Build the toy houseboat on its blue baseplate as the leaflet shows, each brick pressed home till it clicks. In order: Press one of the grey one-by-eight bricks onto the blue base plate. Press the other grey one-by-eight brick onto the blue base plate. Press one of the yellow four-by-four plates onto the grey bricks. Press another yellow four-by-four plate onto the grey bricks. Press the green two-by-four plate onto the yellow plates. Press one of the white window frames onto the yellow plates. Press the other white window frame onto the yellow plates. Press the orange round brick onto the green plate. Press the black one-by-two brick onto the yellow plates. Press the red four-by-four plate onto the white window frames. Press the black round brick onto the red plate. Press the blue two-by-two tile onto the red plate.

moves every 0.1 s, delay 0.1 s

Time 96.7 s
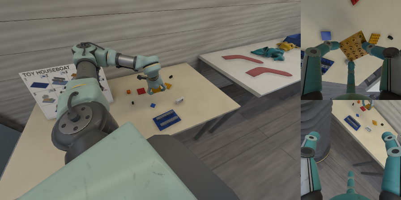C549 R599575253442556559573502568142t500418647i571541647m429541647e621580161 L510611371516592536476468592059t500537646i533482646m467482646e431550355

hold
hold
L502503488497498500500
L505508476494496501500
L510514461489494501500
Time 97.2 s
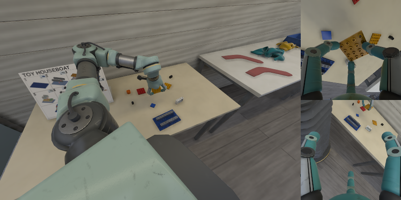C549 R599575253442556559573502568142t500418647i571541647m429541647e621580161 L511612368515593534475470592059t500537646i533482646m467482646e433550356

L512516452486493502500
L513516447484492502500
L513514444484491502500
L513513443486490503500
L514512442487490504500e546509509
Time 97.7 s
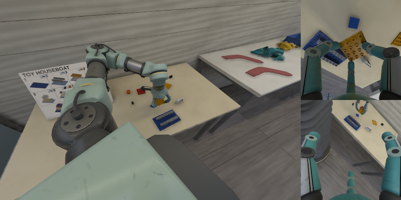C549 R599575253442556559573502568142t500418647i571541647m429541647e621580161 L516619346509598515464489593059t500537646i533482646m467482646e445553360

L514515443489491506500
L513518447491491507500
L509522460493493506500
L506522475496494505500
L502516488
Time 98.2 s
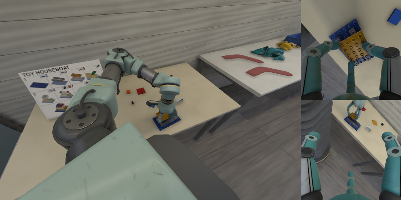C549 R599574253442556559573503568142t500418647i571541647m429541647e621580161 L520626327500600504454496589059t500537646i533482646m467482646e461557362

L500508495
L499502498499500500500
hold
hold
hold
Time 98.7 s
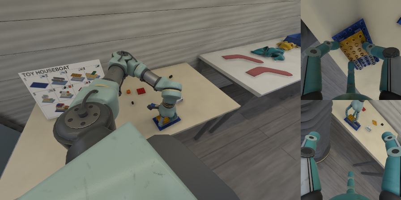C549 R599574253442556559573502568142t500418647i571541647m429541647e621580161 L521630325498600503452497588059t500537646i533482646m467482646e464561362

L499500501
hold
L499501501
L499501500
hold
L500501499
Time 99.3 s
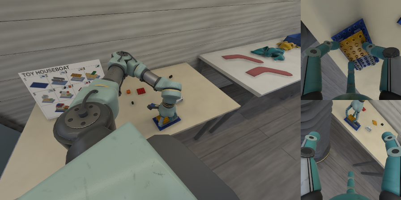C549 R599574253442556559573502568142t500418647i571541647m429541647e621580161 L521630325498600502453497588059t500537646i533482646m467482646e464561362

L500502499
L500503500
L499505500
L499508500
L499511500
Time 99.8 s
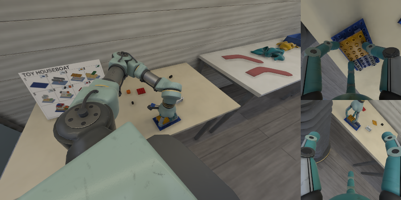C549 R599574253442556559573502568142t500418647i571541647m429541647e621580162 L521631325498600503452497588059t500537646i533482646m468482646e465561362

L499514500
L499515500
L499517500
hold
L498517501
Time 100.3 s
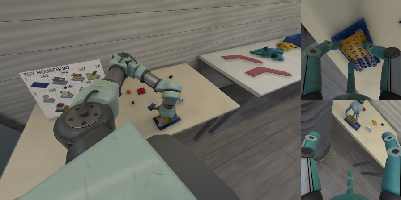C548 R599574254442556559573502568142t500418647i571541647m429541647e621580162 L522632326498600503452496588059t500538646i534483646m468483646e465562363

hold
hold
L498507501
L498500501
L498498501
Li485506496m514507496
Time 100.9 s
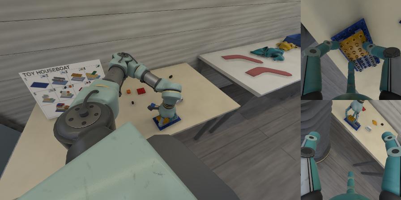C549 R599574254442556559573503568142t500418647i571541647m429541647e621580162 L521632325498600503452497588059t500537646i534482646m468482646e464562362

Lt500494499i489505497m510505497
Lt500500501i496501499m502501499
Lt500503501i501498500m497498500
Lt500504501i502497501m497497501
Lt500504501i503497501m497497501
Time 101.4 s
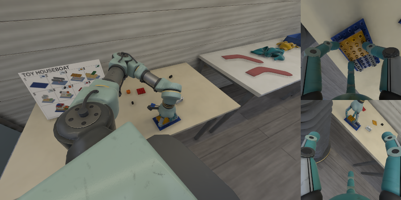C549 R599574253442556559573502569142t500418647i571541647m429541647e621580161 L521631325498600503453497588061t500538646i534481646m466481646e464562362

L499499500t500504500i502499500
L499495500t500504501m499500500
L499491501t500507501i503499500m497499500
L501485510501504499500t500509500i504498500m496498500
L502483521502508498500t500504500
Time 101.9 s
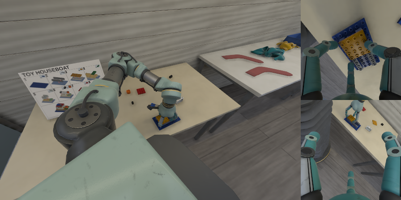C549 R599574253442556559573503568142t500418647i571541647m429541647e621580161 L521630325498600503453497588070t500544647i537479647m463479647e464561362

L505487538503513497500t500500499
L506493551504517496500t500498500i501499500e479485499
L508499561506520496500e479487499
L509501564507521496500
L510501565508521496500
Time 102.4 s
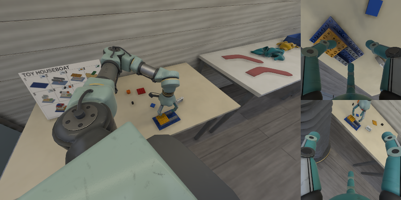C549 R599574253442556559573502568142t500418647i571541647m429541647e621580161 L524627344504600508473494596075t500546647i539477647m461478647e457556362

L511501564508522497500
L511500563508521499500
L511499563506521501500
L512498564503521503500
L511497565499521505500
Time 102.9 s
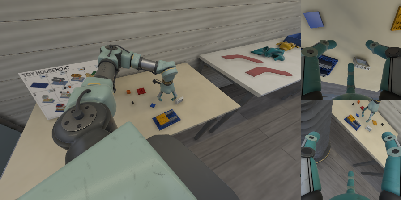C549 R599575253442556559573502568142t500418647i571541647m429541647e621580161 L529628371509599515503485599075t500546647i539477647m461478647e454554362

L510498565497521506500
L509498564496521506500
L508500560496520505500
L507501555496519504500
L505504548496517504500
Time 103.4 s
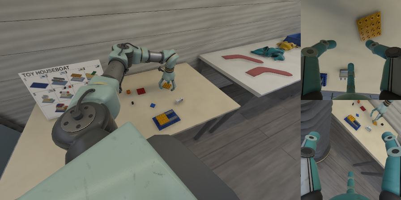C549 R599575253442556559573502568142t500418647i571541647m429541647e621580161 L533628398504600507533492594075t500546647i539477647m461478647e467553362

L504508540497514503500
L502510528497511502500
L500507515
L499502506
hold
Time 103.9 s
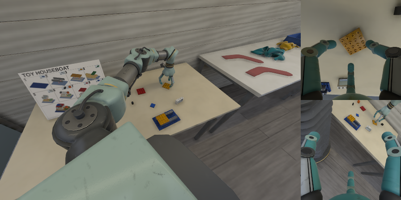C549 R599575253442556559573503568142t500418647i571541647m429541647e620580161 L534631412501600501549498587075t500546647i539477647m461478647e486557360

hold
hold
hold
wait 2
L498498498
hold
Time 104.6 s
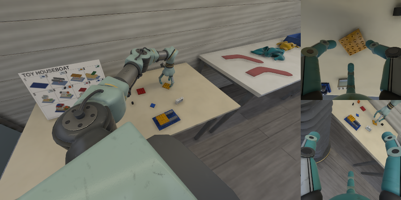C549 R599575253442556559573503568142t500418647i571541647m429541647e621580161 L534631412501600502549498587075t500546647i539477647m461478647e486557360

L498498498
L499499498
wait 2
L499507499
L500515499
L500520499
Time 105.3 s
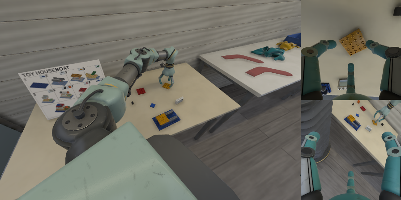C549 R599575253442556559573502568142t500418647i571541647m429541647e621580161 L534633412501600502549498587075t500546647i539477647m461478647e486558360

L500519499
L499512498
hold
hold
L498499499t500496500i496502500m504502500
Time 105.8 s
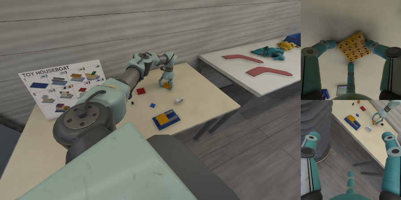C549 R599575253442556559573503568142t500418647i571541647m429541647e621580161 L535639412501600501549498587075t500546647i539477647m461478647e488562359

L499499499t500488500i490506500m511506500
Lt500488500i490506500m510506500
Lt500499499i497502499m503502499
Lt500500498i495502498m504502498
hold
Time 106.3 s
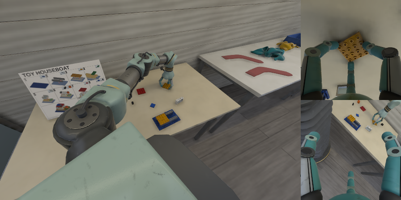C549 R599575253442556559573502568142t500418647i571541647m429541647e621580161 L535639412502600502549498587063t500539647i535480647m466481647e488562359

Lt500492499i491504498m509504498
L499496498i490505499m510505499
L499493498t500492499i489505498m511505498
L499487499t500492498i487506497m512506497
L498483499t500494499i486506497m514506497
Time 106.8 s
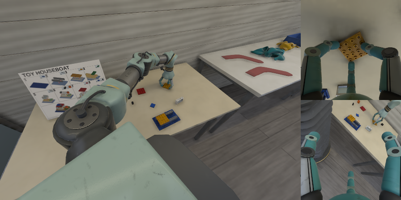C549 R599575253442556559573503568142t500418647i571541647m429541647e621580161 L535638412501600502549498587058t500534646i534482646m466482647e488561359

L499485499t500493498i485506496m515507496
L499491498i484507496m516507496
Lt500491498i483508495m517508495
Li482508495m518508495
hold
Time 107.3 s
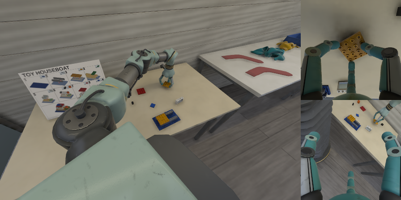C549 R599575253442556559573502568142t500418647i571541647m429541647e621580161 L534634412501600502549498587058t500534646i534483647m466483647e487559360

hold
L499491490503502499500
L498483481505505498500
L497479470508507497500
L497482461509509496500
L498488453510509496500
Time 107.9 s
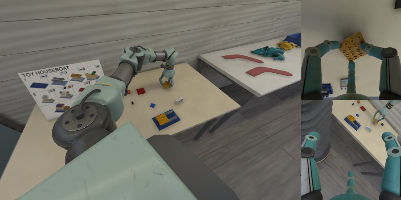C549 R599575253442556559573503569142t500418647i571541647m429541647e621580161 L534630407503600506553493585058t500534646i534483647m466483647e477555362

L498492445511511495500
L498494437512512494500
L497495431512513493500e468496499
L497496428511514494500e478496498
L497496428505514497500
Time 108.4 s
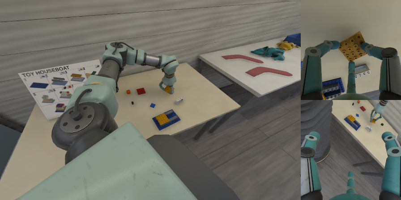C549 R599575253442556559573503569142t500418647i571541647m429541647e621580161 L534627385512597522564475573058t500534646i534483647m466483647e459551362

L496497429497514502500
L496495431490514507500
L496495431488514509500
L495495431487515510500
L494497432488514510500
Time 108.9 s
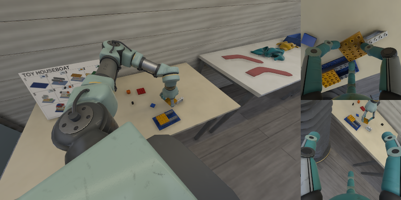C549 R599575253442556559573503569142t500418647i571541647m429541647e621580161 L533626356514597517578478559057t500534646i534483647m466483647e458549362

L495504444489512508500
L496514461492509506500
L497517479495505504500
hold
hold
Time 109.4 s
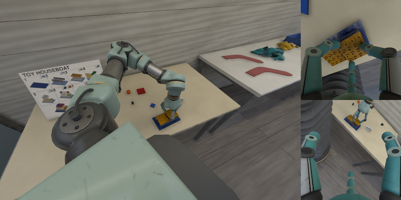C549 R599575253442556559573502568142t500418647i571541647m429541647e621580161 L531629334505600502588495547057t500534646i534483647m466483647e467551363

hold
hold
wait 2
L500499501
hold
hold
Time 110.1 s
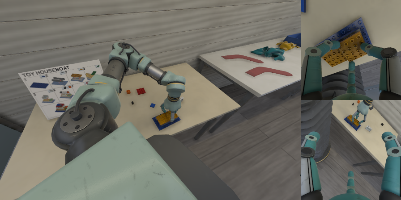C549 R599575253442556559573503568142t500418647i571541647m429541647e621580161 L531630334504600501588495547057t500534646i534483647m466483647e467552363

hold
L499500501500501500500
L499500503500502500500
hold
hold
hold
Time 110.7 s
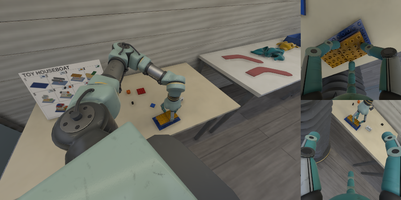C549 R599575253442556559573502568142t500418647i571541647m429541647e621580161 L531630335504600501589496545057t500534646i534483647m466483647e467552363

hold
L500500499
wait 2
L499500499
L499501499
hold
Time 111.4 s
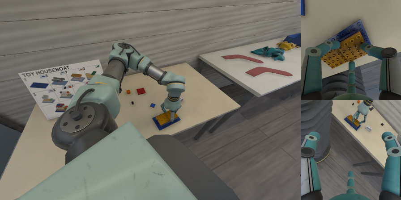C549 R599575253442556559573502568142t500418647i571541647m429541647e621580161 L531631335504600501589495545057t500534646i534483647m466483647e467552363

L499502499
L499503500
L499506500
L499509500
L499512500
L499514500
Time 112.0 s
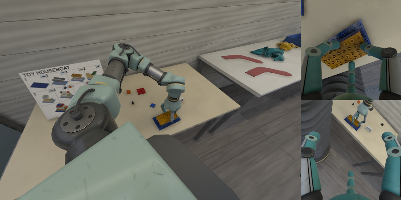C549 R599575254442556559573502568142t500418647i571541647m429541647e621580162 L531632335505600502589495545057t500533646i534483647m466483647e468553363

L498516500
L498518500e504507500
hold
hold
hold
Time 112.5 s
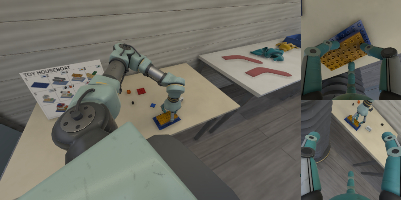C548 R599575254442556559573502568142t500418647i571541647m429541647e621580162 L532633336505600502589494546057t500533645i535482646m466482646e468553364

hold
L498507499
L497500499
L498498499
L498498499m518508495
Lt500496499i487505497m514505497
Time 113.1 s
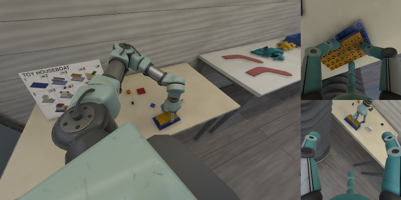C549 R599575254442556559573503569142t500418647i571541647m429541647e621580161 L531632335504600501589495545057t500533646i534483646m466483647e468552363

Lt500503500i495501499m505501499
Lt500507501i501497500m499497500
Lt500508501i501496500m498496500
Lt500508501i501495500m498496500
Lt500503500
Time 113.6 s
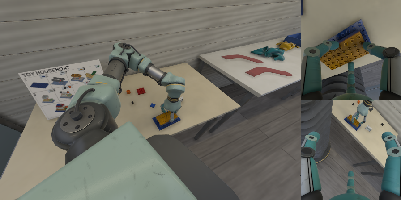C549 R599575253442556559573502568142t500418647i571541647m429541647e621580161 L531632335504600501589495545065t500541647i535480646m465480647e468552363

Li501499500m500499500
L499498500t500499500
L499495500i500501500
L498490501501500499500t500496500i497502500m504502500
L491484505503499498500t500488500i490506500m510506500
L482480512505499496500i490506500m510506500
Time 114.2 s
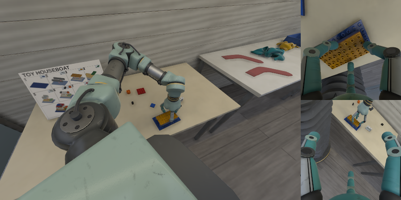C549 R599575253442556559573503568142t500418647i571541647m429541647e621580161 L530630335505600502589494545059t500537647i533481647m468481647e466551363

L467484522509498494500t500496499i495503499m505503499
L455490530512498493500t500498500i498501500m502502500
L446497534514497494500t500497499i497502499m503502499
L444500535515496496500t500492498i491505497m509505497
L443503533514496499500t500499500i499501500m502501500
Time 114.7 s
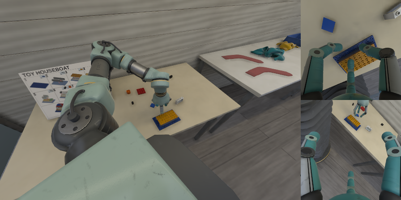C549 R599574253442556559573502568142t500418647i571541647m429541647e621580161 L513626348513597519586479546039t500528645i524486645m477486646e441550359

L442504531513496501500t500496499i495503498m506504498
L441505529509496503500t500503502i503498502m496498502
L438505525504496505500
L437505520500496506500t500503501
L435504513498497507500i502499501
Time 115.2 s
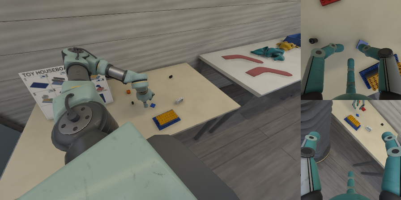C549 R599575253442556559573502568142t500418647i571541647m429541647e621580161 L488628360508595530584478549040t500529647i524486646m476486647e416553347

L435503505498497506500e449509457
L434502498498497506500
L435501489497496505500
L436499483496496505500
L437498478493496504500e461503445
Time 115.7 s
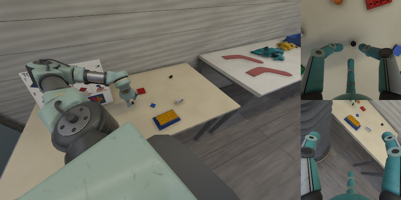C549 R599574254442556559573502568142t500418647i571541647m429541647e621580161 L463629360500596527584485553042t500529646i525486647m475486647e398556331

L438497474489497503500e464500443
L440497471487497501500e469499442
L441497469486497500500e472494442
L442498467488497498500e477493440
L444500467489497497500e481489442
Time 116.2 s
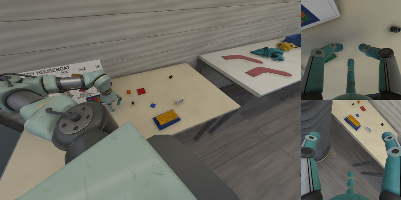C549 R599575254442556559573502568142t500418647i571541647m429541647e622580162 L435629347497600509581497558042t500529646i525486647m475486647e381555301

L453504471491498497500e485493449
L464508477494498497500
L479508486496499499500
hold
L497500498499500500500
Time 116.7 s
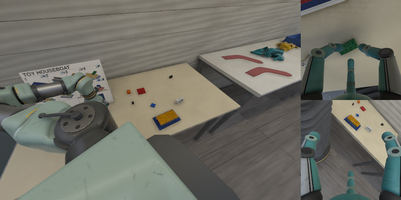C549 R599574254442556559573502568142t500418647i571541647m429541647e622580162 L421631338500600500580500561042t500529646i525486647m475486647e377553287

L500499499
hold
hold
hold
L500507499
L500515499
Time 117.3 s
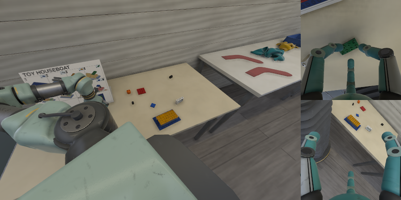C549 R599574254442556559573502568142t500418647i571541647m429541647e622580162 L421631338500600500580500561042t500529646i525486647m475486647e377553286

L500520499
L499519499
L499512499
hold
L500501499
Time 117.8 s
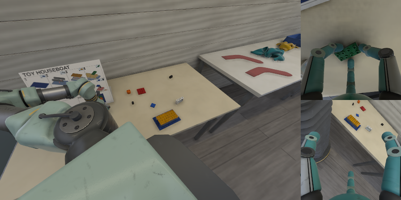C549 R599574254442556559573503568142t500418647i571541647m429541647e622580162 L421639338500600500580500561042t500529646i525486647m475486647e378556288

Lt500496500i496502500m504502500
Lt500488500i490506500m510506500
Lt500495500i497502499m503502499
Lt500496499i494504498m506504498
Lt500497497i493504496m507504496
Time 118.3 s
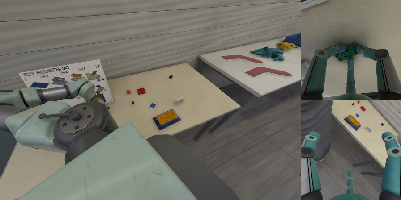C549 R599575254442556559573502568142t500418647i571541647m429541647e622580162 L421639338500600500580500561028t500522646i520489646m480489646e378556288

Lt500495497i492504497m508504497
Li492504497m508504497
L500496499t500496500i491504497m509504497
L500493500t500497500
L500487499e499496497
L499484499e499496496
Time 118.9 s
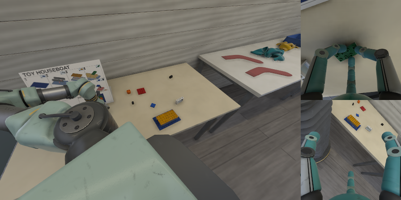C549 R599575254442556559573503568142t500418647i571541647m429541647e622580162 L421638338500600500580500561025t500519645i519491646m481491646e378556288

L499486499
hold
hold
hold
hold
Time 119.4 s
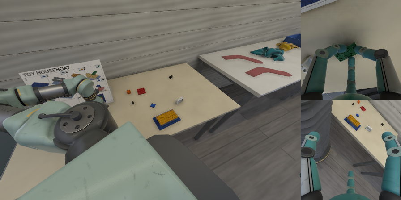C549 R599575254442556559573503568142t500418647i571541647m429541647e622580162 L421634338500600500580500561025t500519645i519491646m481491646e377555287

L514495506502495501500
L529491513503489502500
L547488522506483502500e512513546
L557489526507479501500e518515557
L563491529508478499500e525518563
L564493530508477498500e531514567
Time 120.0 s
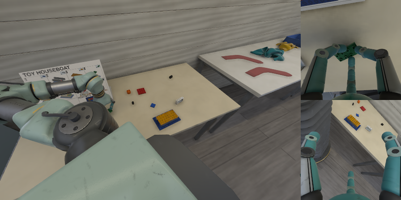C549 R599575254442556559573503568142t500418647i571541647m429541647e622580162 L436631346498600506566497575025t500519645i519491646m481491646e383559305

L564494531508477496500
L564495530509477495500
L564497527509477494500e544484565
L566499520508477492500e550477563
L567499506504477491500i491503496
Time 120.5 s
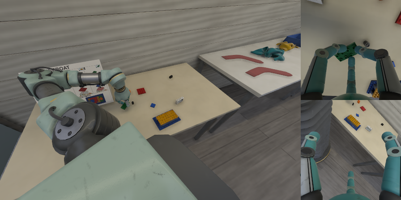C549 R599575254442556559573503568142t500418647i571541647m429541647e621580161 L461629357499599516541486590025t500519645i519491646m481491646e395560327

L569497493500477491500
L569495483496477492500
L568493479494477493500
L568493477492477494500e571484540
L568492476492477495500e574485534
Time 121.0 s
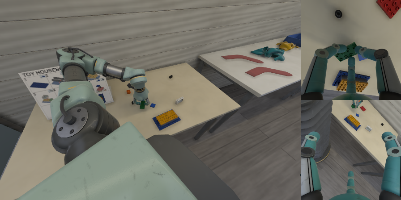C549 R599575254442556559573502568142t500418647i571541647m429541647e621580161 L490629356504598517507482598025t500519645i519491646m481491646e420551350

L568492475491477497500
L568493475492477499500
L568494476492477501500
L566497476493477502500
L554503480495480502500e566504505
